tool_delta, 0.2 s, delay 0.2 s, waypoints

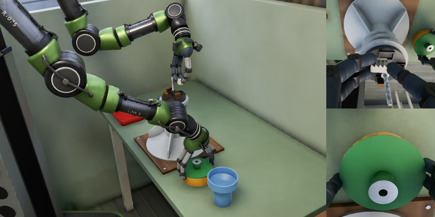R 61 716 883, 0 100 0, -89 0 -46, 100, tips 0 -57 145, 12 60 147, -12 60 147. L 28 481 1123, -14 97 -20, 47 -11 -87, 15, tips 0 16 145, 12 -14 146, -12 -17 147. Base. Camera 759, -4 47 88, 100 8 0

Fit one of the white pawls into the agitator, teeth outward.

R500500499500499500485t500519500i500484501m500484501 L495513518499499501486t500496499i500501499m500505499 B500500500
